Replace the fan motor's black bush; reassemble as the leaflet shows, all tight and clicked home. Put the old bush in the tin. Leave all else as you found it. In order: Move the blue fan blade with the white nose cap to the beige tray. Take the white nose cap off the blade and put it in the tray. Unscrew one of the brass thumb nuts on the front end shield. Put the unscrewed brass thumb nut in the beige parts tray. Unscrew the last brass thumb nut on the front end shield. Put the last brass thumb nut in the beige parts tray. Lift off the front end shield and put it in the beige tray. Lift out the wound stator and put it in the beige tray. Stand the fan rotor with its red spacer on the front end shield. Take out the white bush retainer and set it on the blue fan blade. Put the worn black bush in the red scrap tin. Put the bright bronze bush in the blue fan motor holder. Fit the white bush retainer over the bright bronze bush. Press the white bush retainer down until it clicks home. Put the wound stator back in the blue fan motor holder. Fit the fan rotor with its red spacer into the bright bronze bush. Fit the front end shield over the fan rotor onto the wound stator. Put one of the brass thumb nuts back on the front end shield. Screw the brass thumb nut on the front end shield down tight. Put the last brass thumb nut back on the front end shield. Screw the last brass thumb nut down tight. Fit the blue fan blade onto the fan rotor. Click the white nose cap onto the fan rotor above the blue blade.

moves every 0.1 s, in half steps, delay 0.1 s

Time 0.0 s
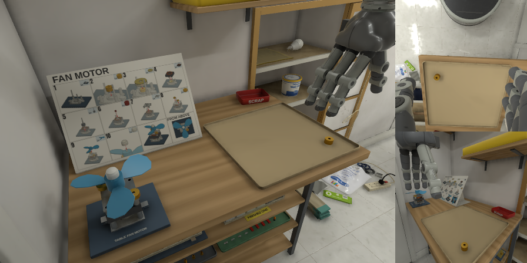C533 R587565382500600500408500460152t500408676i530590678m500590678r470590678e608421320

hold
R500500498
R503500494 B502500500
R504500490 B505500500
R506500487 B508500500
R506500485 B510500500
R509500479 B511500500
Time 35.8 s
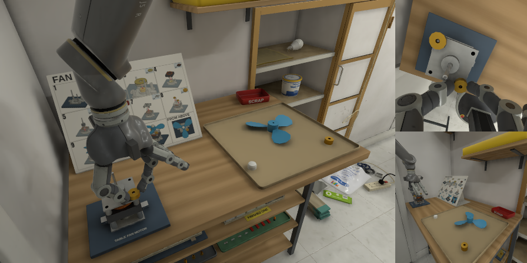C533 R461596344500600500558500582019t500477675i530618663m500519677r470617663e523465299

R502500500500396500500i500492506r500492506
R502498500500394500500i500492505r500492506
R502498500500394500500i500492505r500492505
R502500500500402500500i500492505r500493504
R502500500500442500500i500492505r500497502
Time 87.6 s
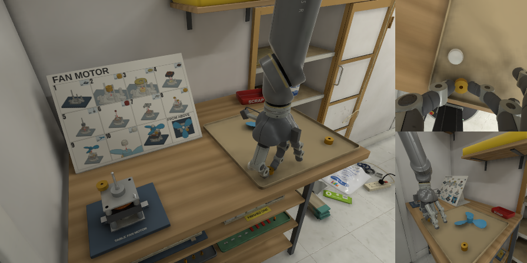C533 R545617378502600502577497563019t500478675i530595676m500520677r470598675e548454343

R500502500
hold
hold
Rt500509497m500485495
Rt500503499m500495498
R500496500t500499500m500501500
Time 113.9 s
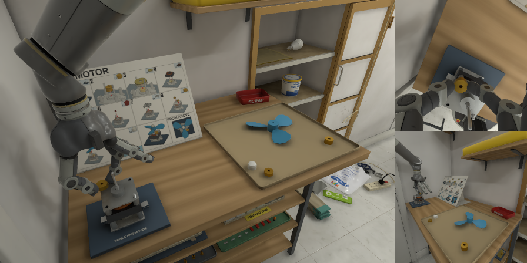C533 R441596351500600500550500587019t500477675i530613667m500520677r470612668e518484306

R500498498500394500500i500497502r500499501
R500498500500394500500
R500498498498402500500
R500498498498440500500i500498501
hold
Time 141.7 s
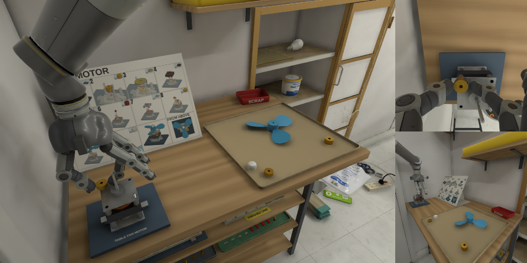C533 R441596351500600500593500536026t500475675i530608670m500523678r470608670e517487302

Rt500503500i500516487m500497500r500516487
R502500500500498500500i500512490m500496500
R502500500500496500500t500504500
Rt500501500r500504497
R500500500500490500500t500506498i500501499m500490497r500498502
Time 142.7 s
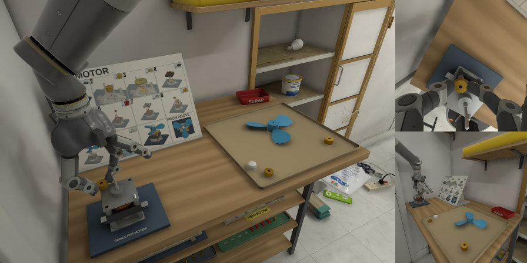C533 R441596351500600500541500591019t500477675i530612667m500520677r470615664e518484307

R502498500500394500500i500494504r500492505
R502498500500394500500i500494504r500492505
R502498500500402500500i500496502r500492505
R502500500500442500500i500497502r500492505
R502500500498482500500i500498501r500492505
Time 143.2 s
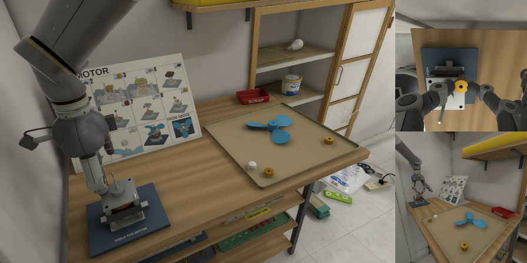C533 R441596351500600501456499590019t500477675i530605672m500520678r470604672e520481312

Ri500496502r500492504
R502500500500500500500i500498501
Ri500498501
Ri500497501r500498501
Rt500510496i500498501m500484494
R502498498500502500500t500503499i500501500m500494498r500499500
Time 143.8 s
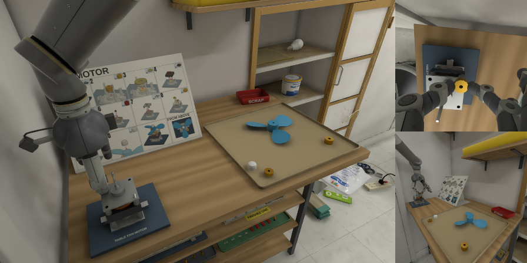C533 R441596351500600500455500589019t500477675i530600674m500520678r470595676e520482312

R502498498500510500500t500499500m500501500r500501500
R500500500500548500500t500498500m500502500
R500500500500588500500t500497500m500502500
R500500500500604500500e490512472
R500500500500606500500
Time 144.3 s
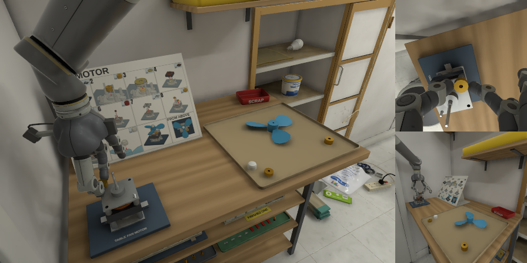C533 R441596351500600500500500600025t500475676i530603673m500523678r470597676e520482310

R500500500500606500500i500501499m500501500r500502499
R500498500500606500500i500508495m500501500r500511493
R500500500500606500500i500509494r500514492
R500500500500598500500i500510493m500501500r500514492
R500500500500560500500
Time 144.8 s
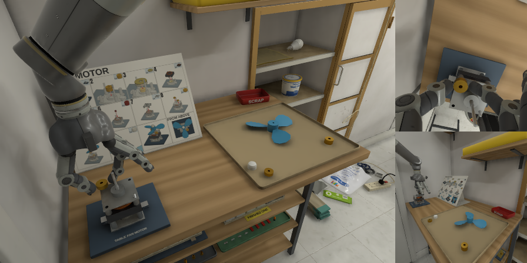C533 R441596351500600500590500545027t500474676i530610669m500524678r470609669e517487303

Rt500499500i500509493r500507495
Ri500508494r500508494
Ri500508494r500509493
Rt500504500i500512490m500496500r500509492
Rm500495500
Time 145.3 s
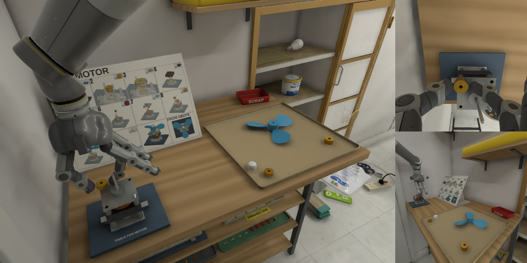C533 R441596351500600500593500537027t500473676i530616664m500524678r470621660e517487303

R502500500500496500500
Rt500500501m500499500
R500500500500490500500t500505498i500501499m500492497r500503497
R500500500500452500500t500511496i500497503m500484494r500499500
R500500500500414502500t500515494i500493506m500479491r500496503
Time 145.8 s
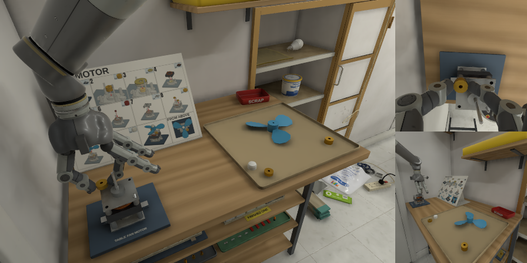C533 R441596351500600500585500553021t500476676i530621660m500520678r470618663e517486303

R500500500500398502500i500491507r500494504
R500498500500394500500i500491507m500479492r500496503
R500500500500394500500i500493505r500497502
R500498500500394500500i500494504
R502498500500394500500
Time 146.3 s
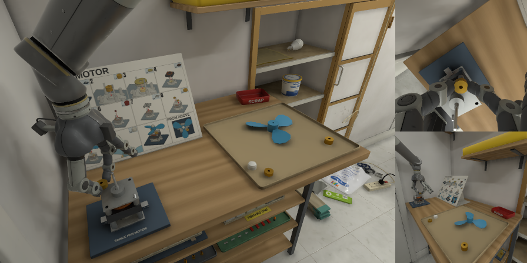C533 R441596351500600500500500600019t500477675i530610669m500520677r470606671e519483309

R500498500500402500500i500496503r500502499
R500498500500440500500i500495503
R500496500
R502494498i500499500
Ri500499500
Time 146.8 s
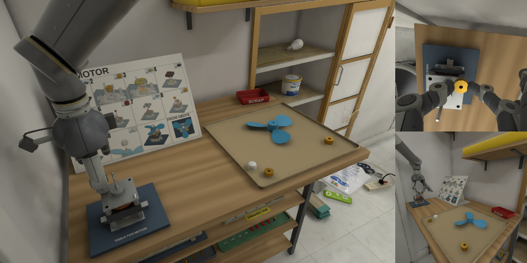C533 R441595351500600500454500589019t500477675i530604673m500520678r470608670e520481312

R500496500i500498501
Ri500495502
hold
Ri500496502
Ri500495502
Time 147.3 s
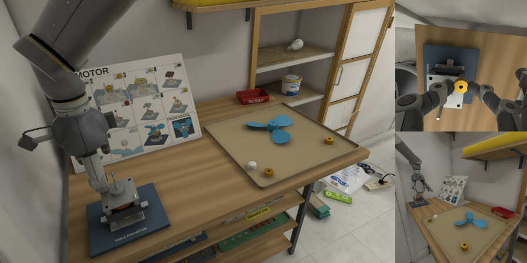C533 R441595351500600500455500589019t500477675i530599674m500520678r470608670e520481312

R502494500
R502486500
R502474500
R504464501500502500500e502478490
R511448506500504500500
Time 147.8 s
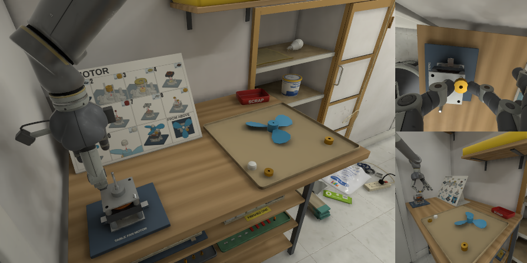C533 R441590351500600500455500589019t500477675i530595676m500520678r470608670e521477311

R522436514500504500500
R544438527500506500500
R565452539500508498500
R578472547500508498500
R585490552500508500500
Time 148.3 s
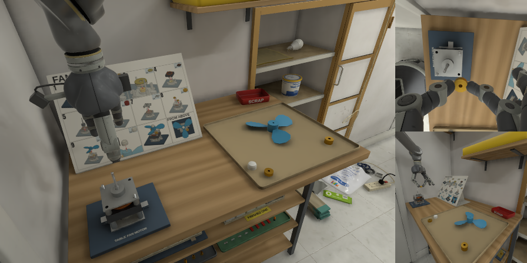C533 R455576359499600501461499592000t500484673i530595676m500507673r470608670e528459312

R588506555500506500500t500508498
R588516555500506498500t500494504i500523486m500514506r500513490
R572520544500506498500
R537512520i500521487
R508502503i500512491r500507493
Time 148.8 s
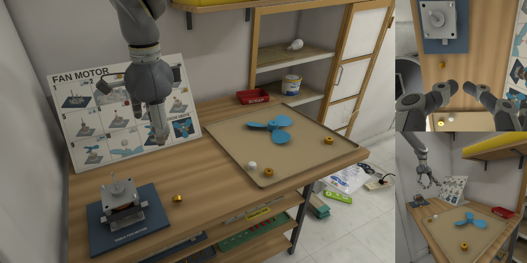C533 R474579371499600501466499594010t500482675i530614665m500515677r470618663e535452318

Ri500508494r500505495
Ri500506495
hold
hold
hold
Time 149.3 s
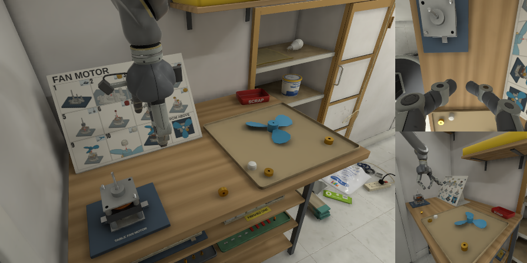C533 R474579371499600501466499594015t500480676i530624657m500518678r470624657e535452318

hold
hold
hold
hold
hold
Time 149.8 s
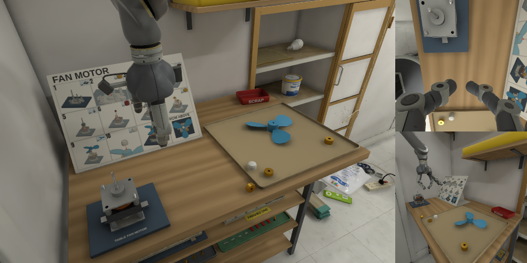C533 R474579371500600501466499594015t500480676i530624657m500518678r470624657e535452318

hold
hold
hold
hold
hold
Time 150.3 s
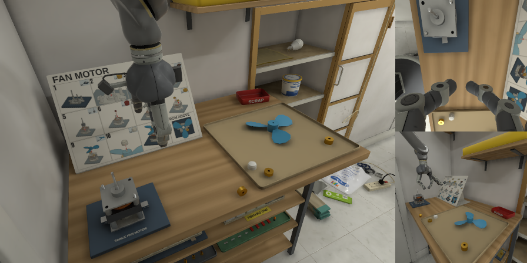C533 R474579371500600501466499594015t500480676i530624657m500518678r470624657e535452318

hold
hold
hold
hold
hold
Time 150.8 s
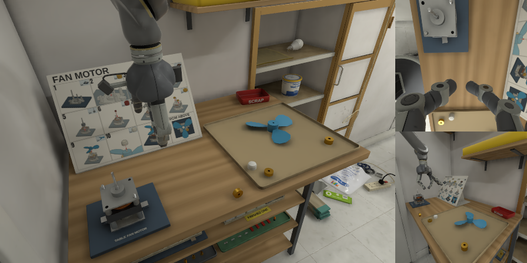C533 R474579371500600501466499594015t500480676i530624657m500518678r470624657e535452318

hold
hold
R504494499500494500500t500497500m500502500
R511490498502488500500t500489500m500511500
R525494494508478503500t500481500m500519500
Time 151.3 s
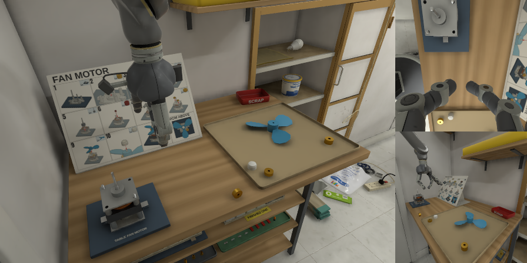C533 R475578371499600502461498592020t500477676i530624657m500521678r470624657e536450318

R540504488514470504500
R553516484526462504500
R557526483536458506500m500504500
R552526482540462504500
R547526483542466503500
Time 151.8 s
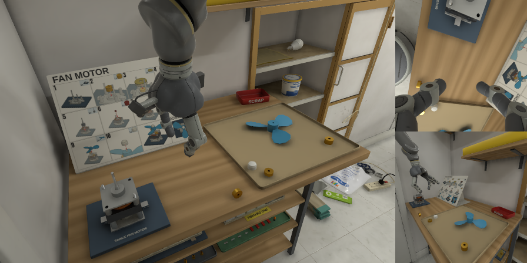C533 R487582368492597522435478573053t500461676i530624657m500537678r470624657e540441311

R541526484540468502500
R537526486536472500500
R534524489535476497500
R536526488537474494500
R545534485542468491500e459604350
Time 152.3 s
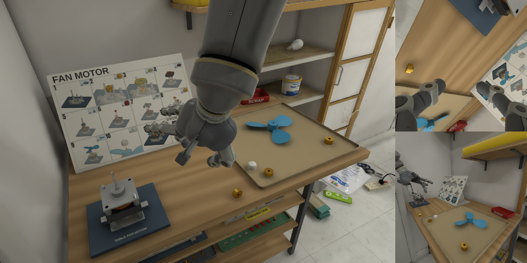C533 R499590364481583552417458537053t500461676i530624657m500537678r470624657e530450277

R553540484545464485500e468622357
R561546487538460476500e479618389
R563552488529458468500e487608419
R556552489521462467500
R546546489515466470500
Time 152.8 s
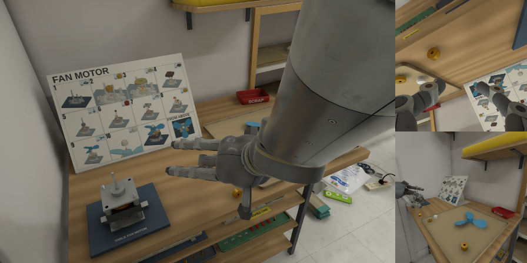C533 R514603360475570567404474491053t500461676i530624657m500537678r470624657e525478251

R534540491510474473500
R523534494507480479500
R513524496504488486500
R504516499501494492500
R502508500500496498500
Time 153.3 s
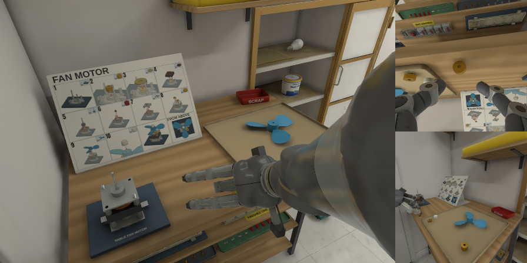C533 R520611358476570567404492474053t500461676i530624657m500537678r470624657e525490245

hold
R500500500500500500500
hold
hold
R502504500500492500500t500504500m500496500
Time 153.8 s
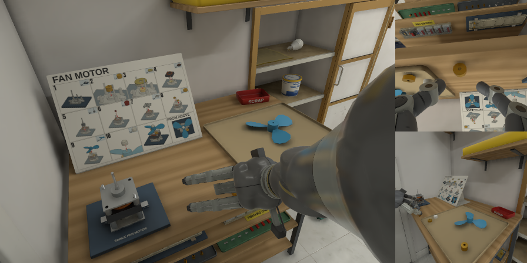C533 R520611358476570567404492473053t500461676i530624657m500537678r470624657e525491245

R502508498500484500500t500505500m500495500
R502514500500476500500t500505500m500495500
R502520500500472500500t500505500m500495500
R504524501500478500500t500505500m500495500
R504524499500488500500t500505500m500495500
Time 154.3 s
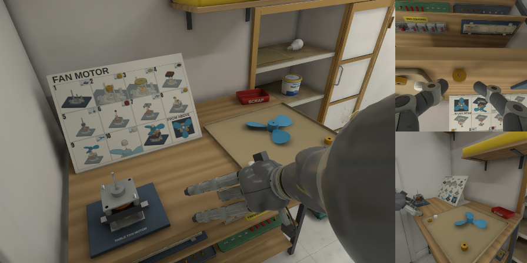C533 R520616358463570561411493454040t500467676i530624657m500530678r470624657e523499248

R500518498t500505500m500495500
R500510500500498502500t500505500m500495500
Rt500505500m500495500
R500504500t500505500m500495500
Rt500505500m500495500
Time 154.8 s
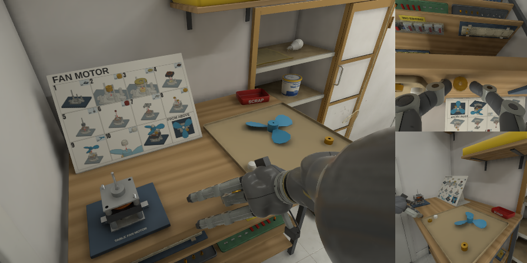C533 R520618358461570560413493452027t500473676i530624657m500523678r470624657e523503248

Rt500505500m500495500
Rt500506500m500495500
Rt500506500m500499500
Rt500503499m500496499r500500501
Rt500507497i500495505m500489496r500497503
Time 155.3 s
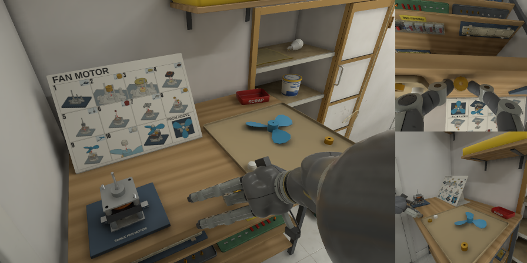C533 R521618358462570560412493452022t500476677i530624657m500521679r470625657e523503248

Rt500511495i500493506m500482492r500493506
Rt500512495i500493506m500482492r500493506
Rt500513496i500490508r500492506
R498496500i500493505m500484494r500492506
R498488500498500500500i500495503r500492506
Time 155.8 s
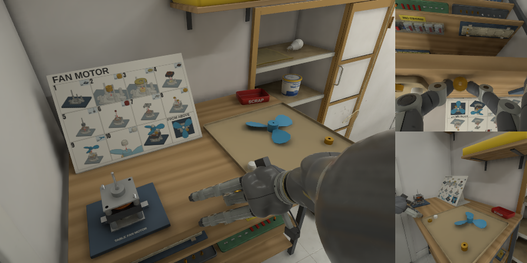C533 R520618358461570560413493452019t500476676i530613667m500518677r470616664e523503248

R500476502496498499500t500511496i500497502m500486495r500492505
R501466504492496497500t500507498m500491498r500492505
R502466514483488491500t500505498m500493498r500492505e481432570
R502472525476480486500t500507498m500490497r500492505e476418612
R505480533472480483500t500508497m500487495r500492505e481412629
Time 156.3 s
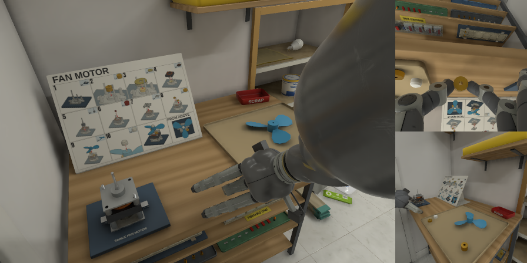C533 R520611360461577551416492447020t500476676i530605672m500519678r470605671e520492256

R504486535472480483500t500510497m500485494r500494503e494416637
R504488535472480483500t500511496m500483493e504428626
R504488537473480481500t500512496m500482493e511446607
R504490539475478480500r500498501e508474578
R504492539475478478500r500497501e501504555
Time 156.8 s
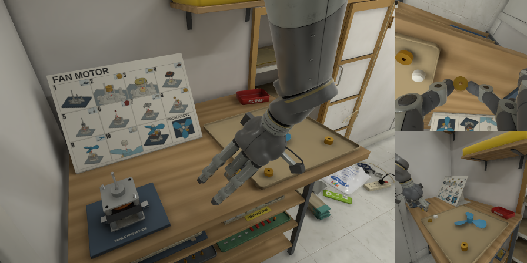C533 R522608369469593520428490432019t500476676i530605672m500519678r470597675e519472292

R504494539476480476500e495526542
R503496547474476472500e490552539
R503498555471470465500e491566555
R505500558470468461500e498564573
R505502556474470459500
